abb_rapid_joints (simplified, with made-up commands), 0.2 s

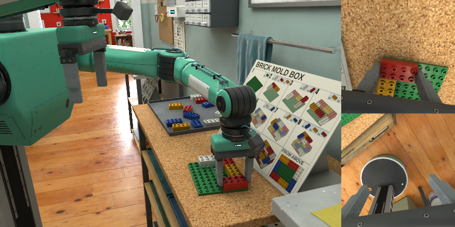R joints 127 58 -93 128 -57 100 -108, 381 -241 306, 0 0 -100, 0 -100 0, 110. L joints 84 -3 -91 57 85 -87 -13, 670 -99 28, 0 1 -100, -96 -29 0, 62. Torso joints 546. Base. Camera 649 -786 451, -18 92 -33, 98 18 -5
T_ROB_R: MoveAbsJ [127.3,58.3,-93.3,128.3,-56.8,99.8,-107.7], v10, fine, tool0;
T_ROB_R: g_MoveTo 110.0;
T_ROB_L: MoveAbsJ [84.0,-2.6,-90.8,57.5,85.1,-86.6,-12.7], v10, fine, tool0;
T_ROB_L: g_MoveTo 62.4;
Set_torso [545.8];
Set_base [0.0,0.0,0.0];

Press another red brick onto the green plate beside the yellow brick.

T_ROB_L: MoveAbsJ [84.0,-2.6,-90.8,57.5,85.1,-86.7,-12.6], v10, fine, tool0;
T_ROB_L: g_MoveTo 52.7;
